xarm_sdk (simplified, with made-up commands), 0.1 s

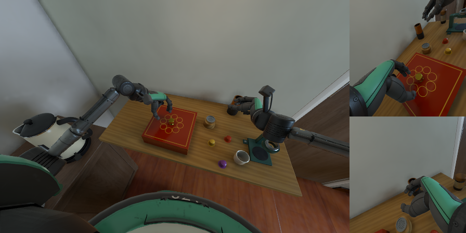R 502 -202 175, 59 57 -58, 69 -72 0, 29, tips 15 25 124, 23 69 125, 6 69 125, -10 40 66, -21 39 60. L 444 112 132, -9 -15 -98, -79 62 -3, 50, tips 15 -14 125, 24 -79 126, 6 -79 126, -10 -41 66, -22 -39 59. Base. Head 8 48. Camera 95 10 543, 63 9 -77, 13 -99 -1
right.set_servo_cartesian([501.6, -202.1, 175.0, -179.8, -54.7, 43.7])
right.set_gripper_position(261)
right.move_thumb(15.2, 24.5, 124.3)
right.move_index(23.1, 68.9, 125.3)
right.move_middle(6.0, 69.1, 125.1)
right.move_ring(-9.9, 39.9, 65.9)
right.move_little(-21.1, 38.8, 59.8)
left.set_servo_cartesian([443.7, 112.2, 131.8, -178.5, -10.1, -128.3])
left.set_gripper_position(444)
left.move_thumb(14.9, -14.2, 124.6)
left.move_index(23.7, -79.5, 126.0)
left.move_middle(6.3, -79.4, 125.7)
left.move_ring(-10.0, -40.6, 66.1)
left.move_little(-21.6, -38.9, 59.1)
base.move(0.0, 0.0, 0.0)
head.move(7.5, 48.1)

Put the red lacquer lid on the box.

right.set_servo_cartesian([501.7, -202.0, 175.0, -179.8, -54.7, 43.7])
right.set_gripper_position(265)
right.move_thumb(14.5, 24.0, 124.3)
right.move_ring(-10.0, 39.9, 65.9)
right.move_little(-20.8, 38.7, 59.7)
left.set_servo_cartesian([444.4, 141.7, 140.1, -178.6, -18.6, -125.8])
left.move_index(23.7, -79.1, 125.9)
left.move_middle(6.3, -79.4, 125.6)
left.move_ring(-10.1, -40.6, 66.3)
left.move_little(-21.1, -39.2, 59.2)
base.move(-0.1, -0.1, 0.0)
